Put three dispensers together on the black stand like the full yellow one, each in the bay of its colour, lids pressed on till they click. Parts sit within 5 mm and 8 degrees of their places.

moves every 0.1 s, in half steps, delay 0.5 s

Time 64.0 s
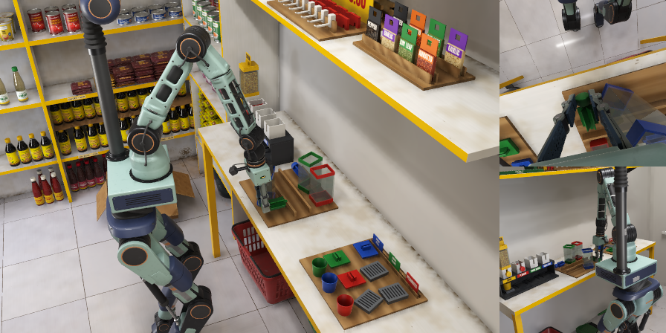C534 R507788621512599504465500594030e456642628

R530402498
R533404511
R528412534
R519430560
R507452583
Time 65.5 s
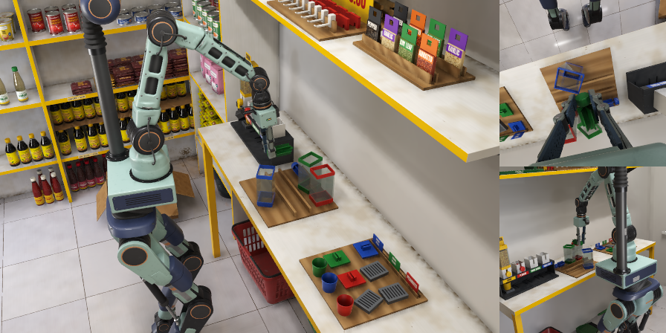C534 R512751655512599504465501594030e432632638

R481496608
R482496606e506514547
R481498608
R479498609
R481498608
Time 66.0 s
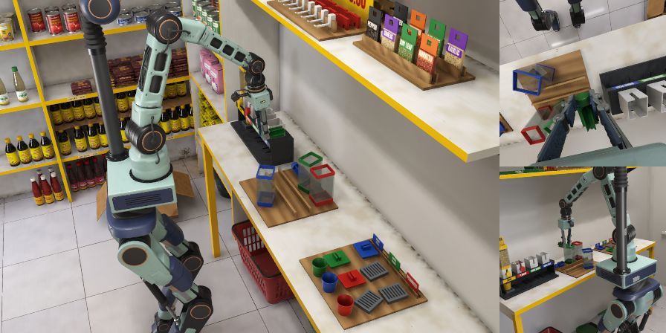C534 R507749684512599504465501594030e433634645

R481500605
R481502605
R484508589
R487518563
R494520536
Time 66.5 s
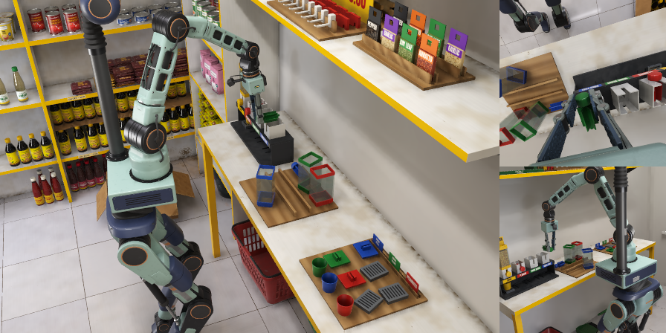C534 R502748714512599504465500594030e436638659

hold
hold
R499500498
hold
R500502500
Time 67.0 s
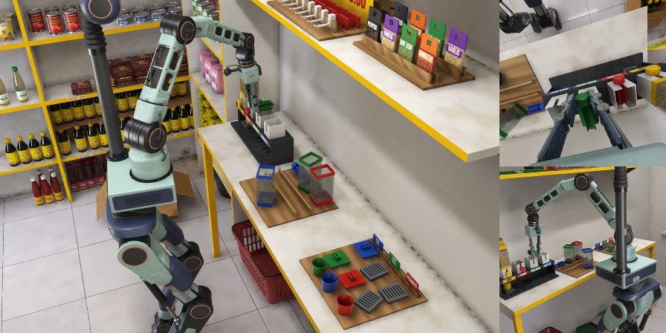C534 R497750739512599504465500594030e439646672

R503506500
R504514499
R503524500
R500528500
R500530500
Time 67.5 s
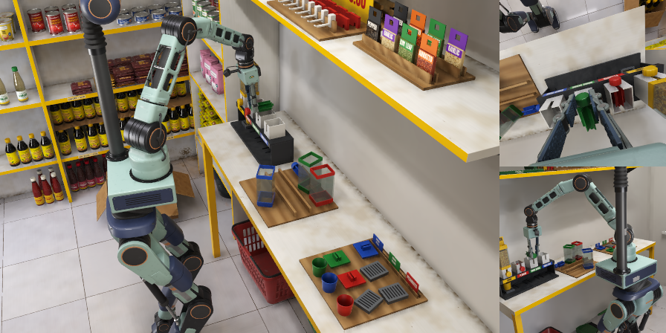C534 R497752740512599505465500594030e440647674

R500532500
R500534500
R500532500
R500526500502500499500
R500520500
